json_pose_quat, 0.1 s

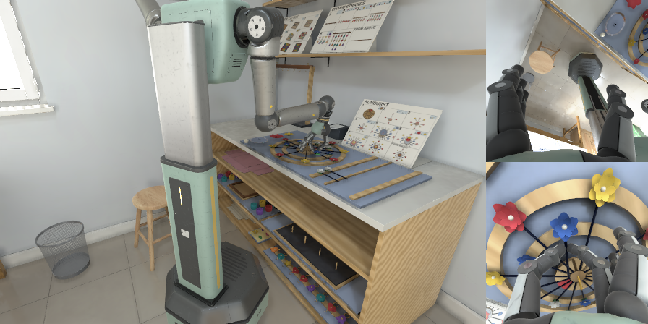R 444 -349 863, -7 10 -99, -47 88 12, 0, tips 0 -11 144, 23 78 145, 0 7 147, -23 79 145. L 411 330 1315, 0 0 -100, 0 -100 0, 126, tips 0 76 145, 23 -74 147, 0 -74 147, -23 -74 147. Base. Camera -792 -690 1308, 78 50 -38, 53 -85 -2
{"right": {"position": [0.444, -0.349, 0.863], "rotation": [0.020, 0.243, -0.968, -0.056], "gripper": 0.000, "thumb": [0.000, -0.011, 0.144], "index": [0.023, 0.078, 0.145], "middle": [0.000, 0.007, 0.147], "ring": [-0.023, 0.079, 0.145]}, "left": {"position": [0.411, 0.330, 1.315], "rotation": [0.000, 1.000, 0.000, -0.001], "gripper": 0.126, "thumb": [0.000, 0.076, 0.145], "index": [0.023, -0.074, 0.147], "middle": [0.000, -0.074, 0.147], "ring": [-0.023, -0.074, 0.147]}, "base": [0.000, 0.000, 0.000]}

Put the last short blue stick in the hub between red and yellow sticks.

{"right": {"position": [0.450, -0.340, 0.855], "rotation": [0.024, 0.310, -0.949, -0.056], "thumb": [0.000, -0.006, 0.142], "middle": [0.000, -0.003, 0.143]}, "left": {"position": [0.411, 0.331, 1.315], "rotation": [-0.001, 1.000, 0.000, -0.001]}}
